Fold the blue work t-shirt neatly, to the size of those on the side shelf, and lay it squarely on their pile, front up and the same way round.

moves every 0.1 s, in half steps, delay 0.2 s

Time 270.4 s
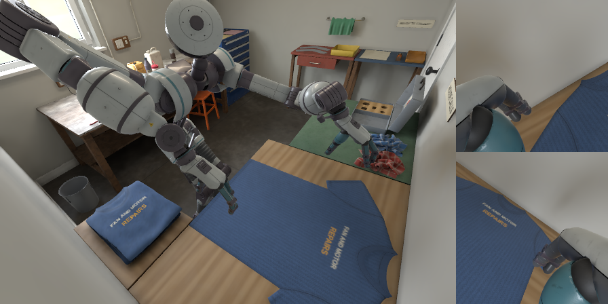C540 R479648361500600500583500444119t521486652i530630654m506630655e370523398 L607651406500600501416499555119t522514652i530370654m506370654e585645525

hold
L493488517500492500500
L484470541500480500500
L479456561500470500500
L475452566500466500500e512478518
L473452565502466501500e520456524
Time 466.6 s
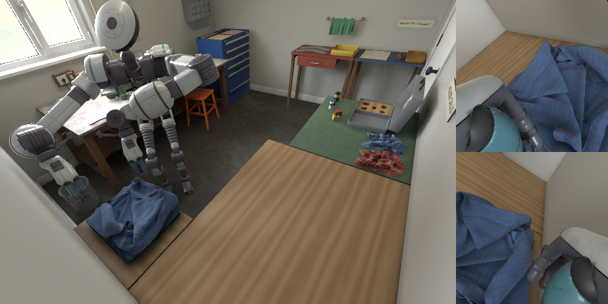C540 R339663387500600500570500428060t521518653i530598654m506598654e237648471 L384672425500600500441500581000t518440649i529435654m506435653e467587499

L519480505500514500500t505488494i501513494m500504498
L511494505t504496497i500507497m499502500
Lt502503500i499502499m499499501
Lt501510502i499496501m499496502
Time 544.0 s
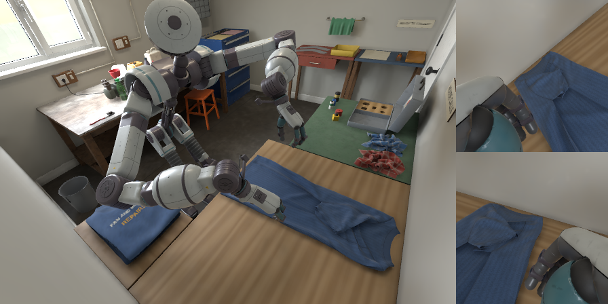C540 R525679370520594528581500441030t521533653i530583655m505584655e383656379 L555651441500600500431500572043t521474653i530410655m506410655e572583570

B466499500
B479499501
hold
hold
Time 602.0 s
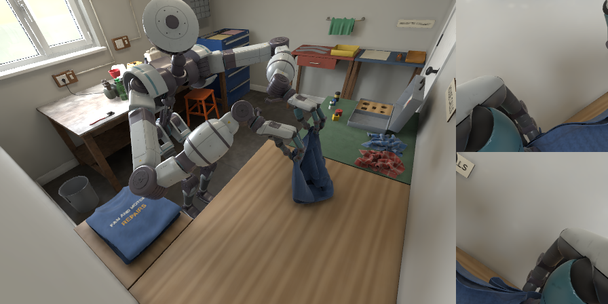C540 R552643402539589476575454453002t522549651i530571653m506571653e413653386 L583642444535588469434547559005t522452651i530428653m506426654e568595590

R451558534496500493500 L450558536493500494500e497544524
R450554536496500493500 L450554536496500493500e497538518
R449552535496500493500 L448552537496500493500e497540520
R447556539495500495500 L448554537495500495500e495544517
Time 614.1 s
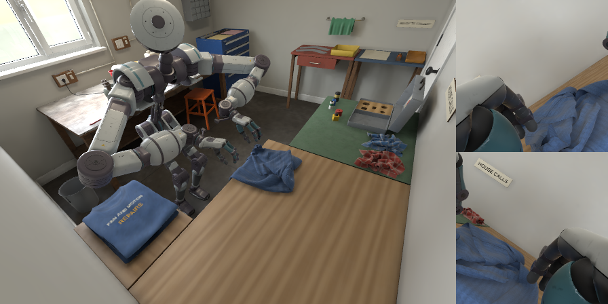C540 R490686451550582473574443464051t521522653i530594655m505594655e365635391 L522685492543581460441558556052t521478654i530406655m505406655e544627623

R540458505508470517500i500499500m500499500 L521456521509508511500m500501500e485448554
R540460505507470519500 L522456519509508511500e483452553
R542462508505470518500t500501500 L522458519509508511500e481456553
R541468509504470516500t500501500 L523460521508508508500t500499500e479458552
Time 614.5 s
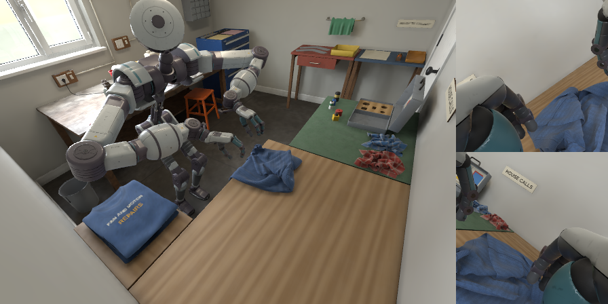C540 R497678452544589486586454477051t521522653i530594655m505594655e365622388 L526676496536586464441551562052t521478654i530406655m505406655e542616633

R540470513504470514500 L526460520508508508500
R539472515503470513500 L526462520510510509500
R539476515500470515500 L526464520510510509500
R541482518500470515500 L525466522510510509500
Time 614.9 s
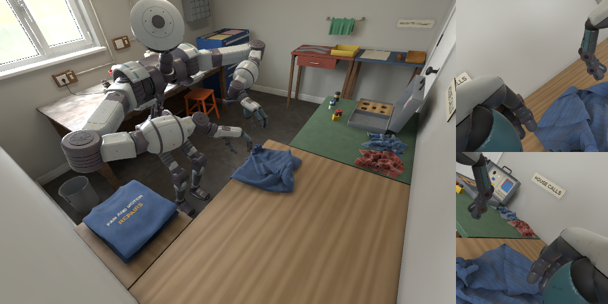C540 R505672454535594497593465495050t521523653i530593655m505593655e370610387 L531668500528590468441543569051t521478654i530406655m505407655e538607644

R540484522499468512500 L527468522510510509500
R539486523497468510500 L529468523510510507500
R539488523497468510500 L528470520510510507500
R539492525495468509500e568416525 L529472521510510507500
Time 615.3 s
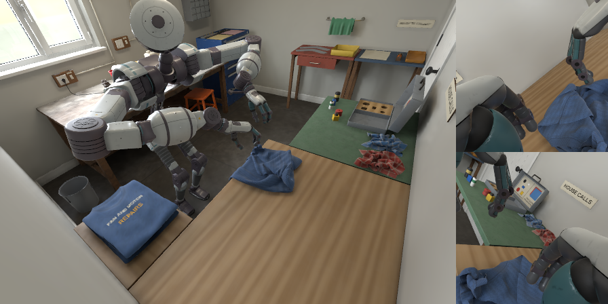C540 R513668458526597503595474516050t521523653i530593655m505593655e381597388 L536661505520594473444534576051t521477654i530406655m505407655e534601652

R539494525495468509500 L529474521510512507500
R538496527493468509500 L531474523512512508500
R538496527493468509500 L531474523512512508500e487480515
R537500529493468509500 L529476521511512505500
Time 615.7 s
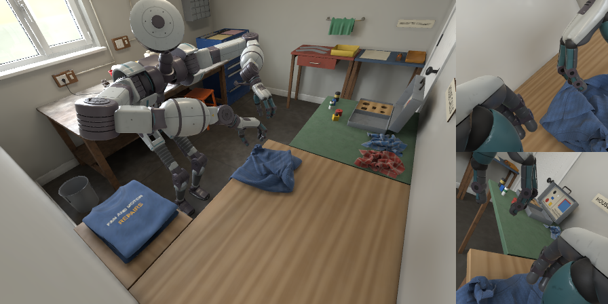C540 R520666463518598505590481538050t521523653i530593655m505593655e394581393 L541655509514597479449525582051t521477654i530406655m505407655e530598658

R537502531493468509500 L529478521511512505500
R536506533495466509500 L531480521513512506500
R538502534496466507500e562542517 L533478522513512506500e498494499
R536504533494468507500 L533480522511512505500e498488499
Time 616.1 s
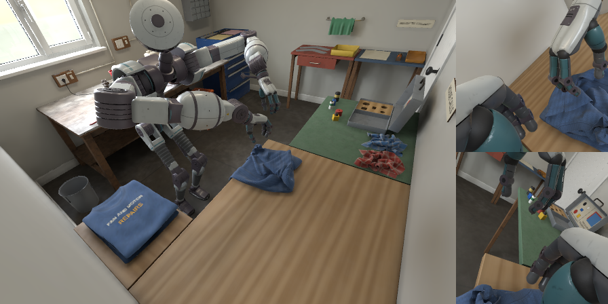C540 R528666469511599504580489559050t521523653i530593655m505593655e408579397 L547651514508599487456516588051t521477654i530406655m505407655e528595660

R536504535494468507500 L531480523510512507500e499484498
R531504531494472507500 L527480522510510507500
R526506526496476507500 L522486517509508505500
R522502519496484505500 L516490511508506502500
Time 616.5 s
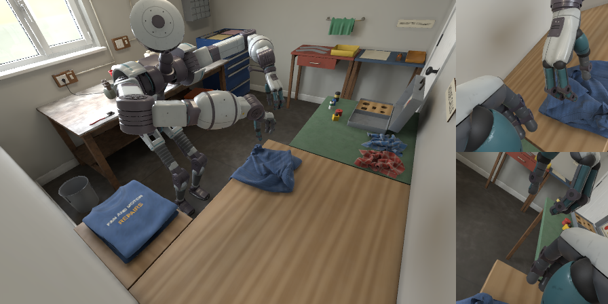C540 R536666476505600502564495577050t521523653i530593655m505593655e421587402 L554646519503600494464507593051t521477654i530406655m505407655e528592661

R515504513499488504500 L510492507506506502500
R507502506499494502500 L505496504
hold
L500500500
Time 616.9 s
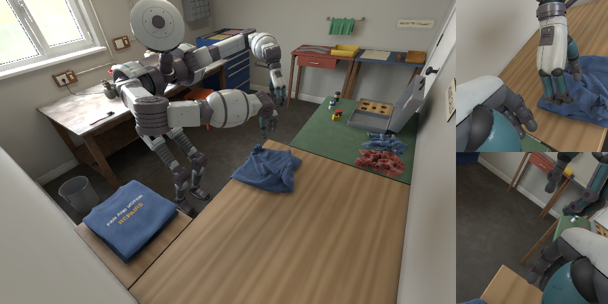C540 R540667480500600500553499585050t521523653i530593655m505593655e430592406 L557644522500600500468500595051t521477654i530406655m505407655e528591660

hold
B501500500
B510500500
B524500500
B540500500
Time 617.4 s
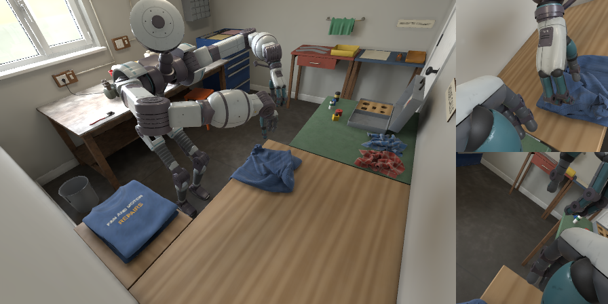C540 R540667481500600500553500585050t521523653i530593655m505593655e430592406 L557644522500600500469500595051t521477654i530406655m505407655e528591659

B551500500
B554500500
B548500500
B535500500
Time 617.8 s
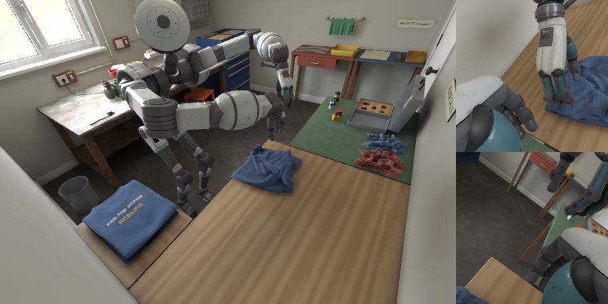C540 R551667473501600500553500585050t521523653i530593655m505593655e442592398 L568643514501600500469501595051t521477654i530406655m505407655e539591651

B517500500
hold
hold
hold
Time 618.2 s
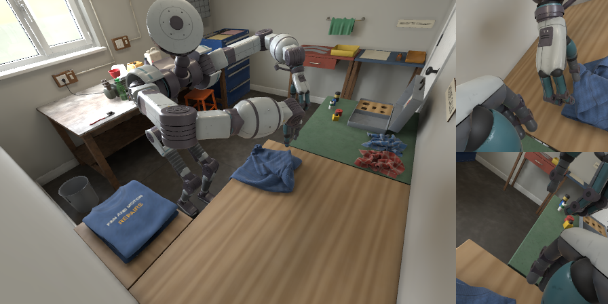C540 R565668462500600501553500585050t521523653i530593655m505593655e454592389 L582645504500600501469499595051t521477654i530406655m505407655e552591642

hold
hold
hold
hold
